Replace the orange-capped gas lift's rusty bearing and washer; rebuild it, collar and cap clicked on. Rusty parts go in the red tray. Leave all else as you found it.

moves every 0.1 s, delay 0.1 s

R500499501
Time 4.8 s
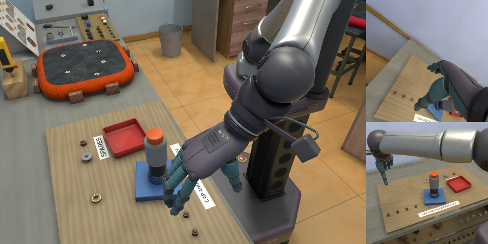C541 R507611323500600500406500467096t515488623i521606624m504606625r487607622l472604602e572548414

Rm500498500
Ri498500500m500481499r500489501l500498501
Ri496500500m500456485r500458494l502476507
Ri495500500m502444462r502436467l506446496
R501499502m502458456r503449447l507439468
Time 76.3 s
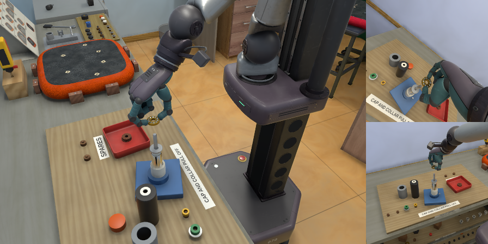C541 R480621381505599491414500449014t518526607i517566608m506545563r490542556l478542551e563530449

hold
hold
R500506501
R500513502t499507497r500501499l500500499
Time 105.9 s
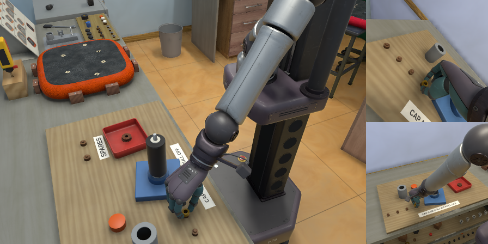C541 R499669353498600498422497437007t515530624i516561626m506543575r490540566l479539560e562550410

Rt501512497i502490497
R500496501m500500497r500500497l501501497
R500490501t501511497i501489497m500500497r500500497l501500497
R500478502m500500497r500500497
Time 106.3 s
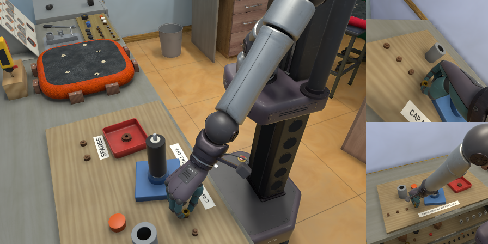C541 R499669353498600498422497437004t515533624i516560625m506544571r490540563l479539557e563550411

R499464504m500500497r500500497l500500498
R495451509500502500500m500500497r500500497l500500498
R491441515500504500500
R486438522500505500500m500500497r500501497l500501498
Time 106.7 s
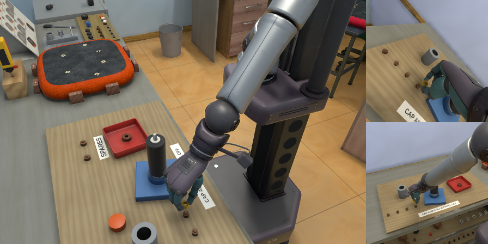C541 R498657355498600498421497438004t515532624i516560625m506544567r490540559l479539554e567544419

R481438529500506500500
R477440535500506500500m500500497
R475442538500506500500
R475444538500506500500m500501498r500501499l500501499
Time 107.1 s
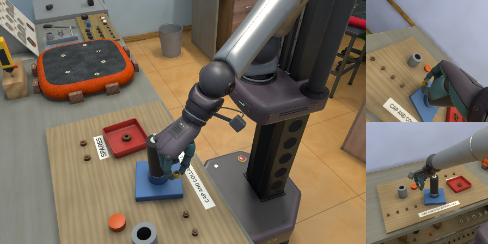C541 R490634366498600498417497444004t515532624i516560625m506544564r490541557l479540552e570536433

R475446537501505500500e501486537
R477454534501504500500e499489532
R481466530501503500500r499502499e497492525
R486484523e496495515
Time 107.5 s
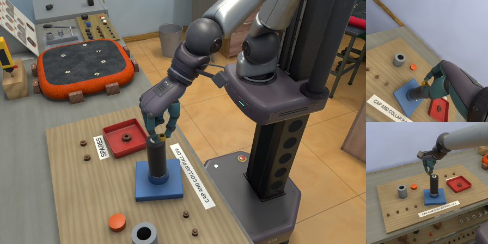C541 R483619376498600498415497448005t515532624i516560625m506545563r490542556l478541551e570532444

R491501514
R496510508
hold
R500504502
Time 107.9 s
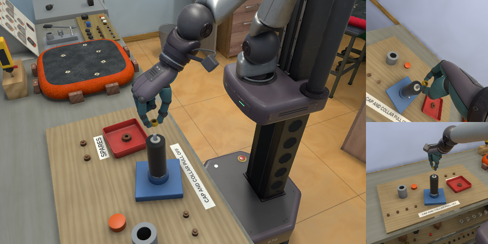C541 R480619380498600499414498449005t515532624i516560625m506545563r490543556l478541551e569531445

hold
R500500501
hold
R500500501
R500505501
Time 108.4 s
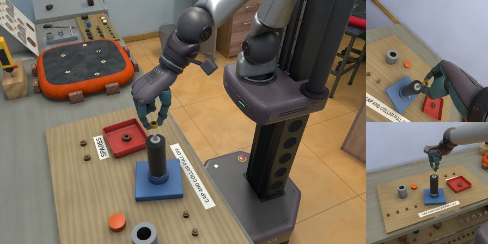C541 R480620381498600499414497449005t515532624i516560625m506545563r490543556l478541551e569531445

R500511501
R500516501
R500517501
R500514501
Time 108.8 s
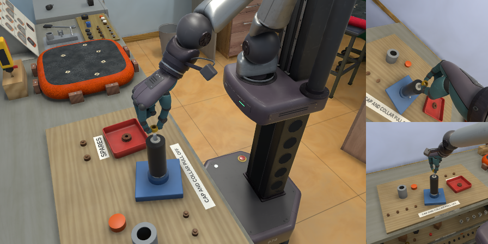C541 R480624380498600499414498449005t515532624i516560625m506545563r490543556l478541551e568532443

R500510501
hold
hold
hold
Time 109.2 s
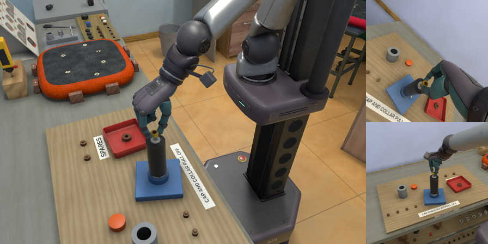C541 R480627380498600499414498449005t515532624i516560625m506545563r490543556l478541551e567532441

hold
R501503501t502520493i503481492m500500501r500500501
R501506501l500500501
R500508501t501507498i501494498r500499500l500500501
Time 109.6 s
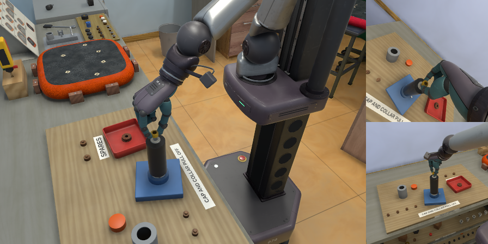C541 R480628380498600499414497449004t515533624i516559625m507545564r490543557l478541551e567532441

R500507501t500499500i500502500m500500499r500500499l500500499
Rt500496500i499504500m500500499l500500499
Rt500496500i499505500
R501496502
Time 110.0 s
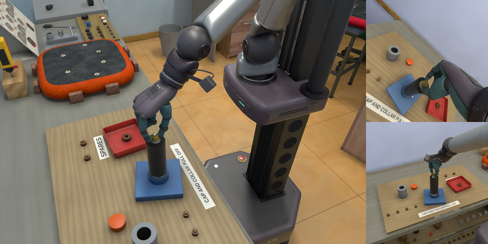C541 R480629380498600499414498449009t515529624i515563625m507545563r490543556l478541551e566533440

R501491503i500503500m500500502r500499502l501500501
R502491503m500497504r500497503l501499503
Rm500499507r500498506l501498506
Rm500500504r500499504
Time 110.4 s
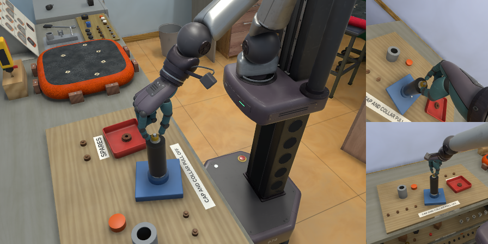C541 R480627381498600499414497449011t515528624i515566625m507543567r490540559l478540554e567532442

R501499501m500500503
Rt500504500i500496500m500500506r500500505l501500504
hold
Rt500504500i500496500
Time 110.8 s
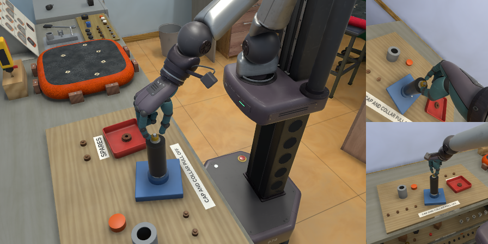C541 R480627381498600499414498449008t515530624i515564625m507543573r490540565l479539559e567532442

Rt500504500i500495500
hold
Rt500507498i501492498m499500499r500500499l500500499
Rt501511497i502489496m500500497r500500497l500500497
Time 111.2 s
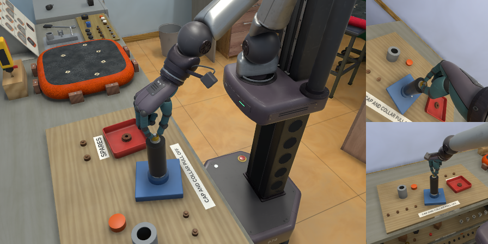C541 R480627381498600499414497449001t515535624i516559625m507543574r490540566l479539560e567532442

Rt500506499i501494498
Rm500500497r500500497
R501503502m500500498r500501499l500500499
R500508502i500495499
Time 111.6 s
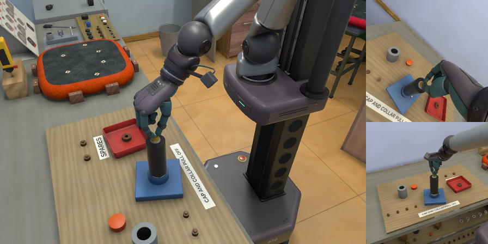C541 R480627381498600499414497449000t515539623i516556624m506543571r490540562l479539557e567532442

R500512502i501495499
R501515502t501503499
R501519502
R501522502
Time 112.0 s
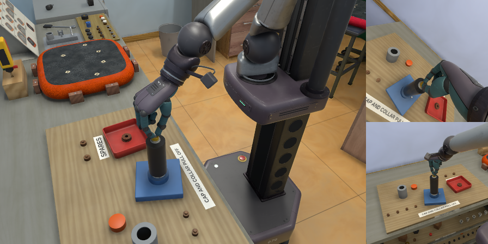C541 R480627380497600498414496449000t515538623i517555624m507543570r490541563l478539557e567532441

hold
R502521503
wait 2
R502514502
R501507502t500501500i500499500
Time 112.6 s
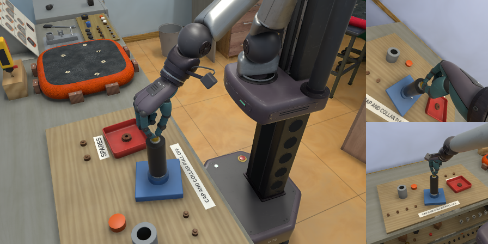C541 R480628380497600497414496449000t515538623i517554624m507543570r490541563l478539557e566532441

R501502502t500499500i500501500
R501498502t500497500i500503500
R501497502t500495500i500505500
Rt500492501i499509501m500500502r500500502l500500501
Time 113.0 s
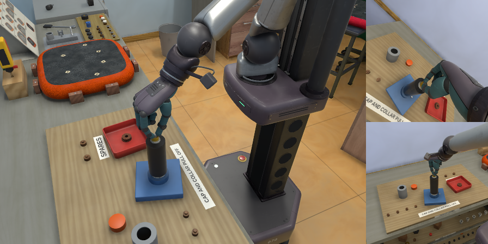C541 R480627381498600499414498449000t515536623i517557624m507543570r490541563l478539557e567532441

Rt500493501i498510501l500500502
Ri499506501m500500502r500500502
R500502501m500500502r500500502
R500505501l501500501
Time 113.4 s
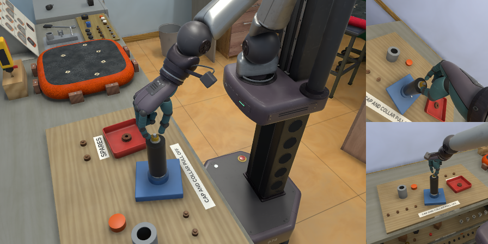C541 R480627381498600499414498449011t515528624i515566625m507543573r490541565l478539559e567532442

R500508501r500499501
R500508501
hold
hold
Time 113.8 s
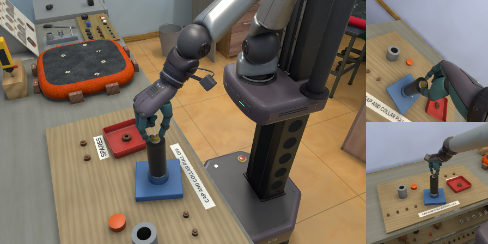C541 R480629381498600499414498449012t515528624i516566625m507543574r490540566l479539559e566533440

hold
Rt500504500i500495500
R501500501
Ri500495500
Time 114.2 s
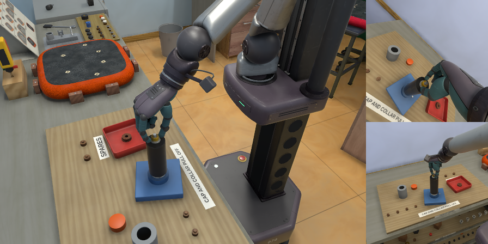C541 R480630381498600499414498449007t515530624i516563626m507543574r490540566l479539559e566533440

Rt499503500i500495500
Rt500501500i500499500
Rt500505499i501493498r500500499
Rt502513496i503486495m500500497r500500497l500500497
Rt502519493i503480492
Rm500500497r500500497
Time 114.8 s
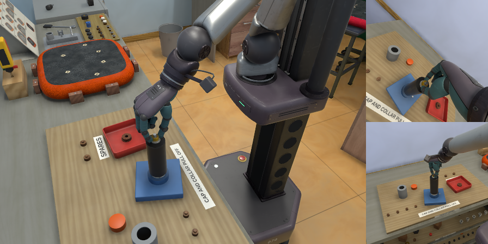C541 R480630381498600499414498449004t515533624i516560625m507543572r490540564l479539558e566533440

Rt502518494m500500497r500500497l501501498
Ri504480492m500500497l501501498
Rm500500497r500500497l501501498
Rm500500497r500500497l500500498
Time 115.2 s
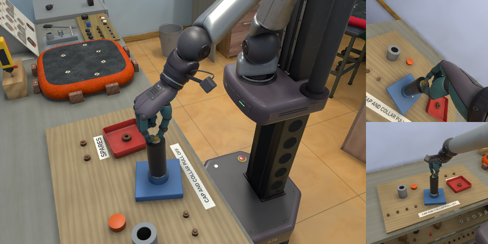C541 R480630381498600499414497449003t515533624i517559625m507544568r490540561l479540555e566533440

hold
R501500501m500500497r500501497l500500498
hold
hold
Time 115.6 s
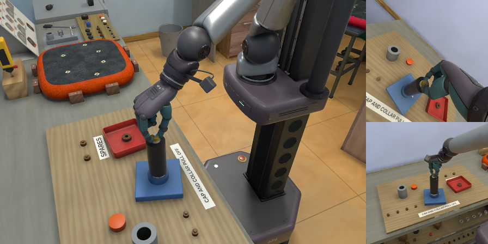C541 R480630381498600499414497449003t515533624i518559625m507544565r490541557l479540552e566533440

R501498501i501481492m500501498r499501499l500501499
R501497501
R501496501
Rt504518494m500501499r500502499
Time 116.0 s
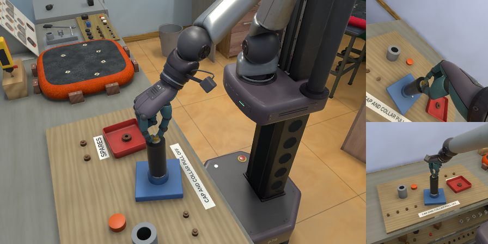C541 R480630381498600499414498449004t515533624i516559625m507545563r490541556l478541551e566533440

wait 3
R501498501t502509497i502490497
R500499501t499500500i500499500
Rt500498500i500502500
Rt500496500i499504500
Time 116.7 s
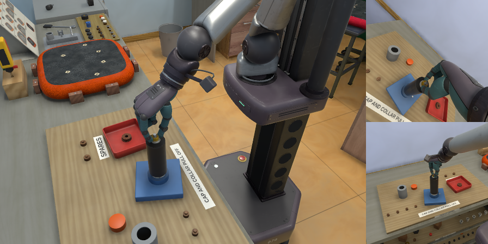C541 R480630381498600499414497449007t515531624i516561626m507545562r490543556l478541551e566533440

R501500502t500492500i499509500m500499503r500499502l500499502
R501500502t500491500i499509500r500497503l500499504
Rt500495500m500499508r500499505l500499503
Ri500502500r500499503l501499505
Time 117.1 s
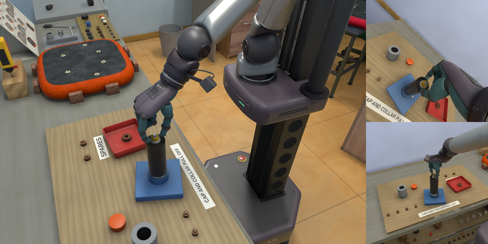C541 R480630381498600499414497449019t515523624i515570626m507544566r490541559l478540554e566533440

Rm499500506r500501505
Rm499500502r500499505l501499504
R500495501t501489501i500511500m500500502l500500502
R500488501t501482501i500518500m500500502r500500502
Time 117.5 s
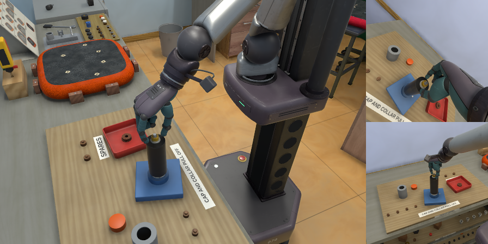C541 R480630381498600499414498449022t515521624i515573626m506544572r490540565l479539559e566533440

R500479499t500484500r500500501
R500472495m500500502
R499477484500499500500
R498492470
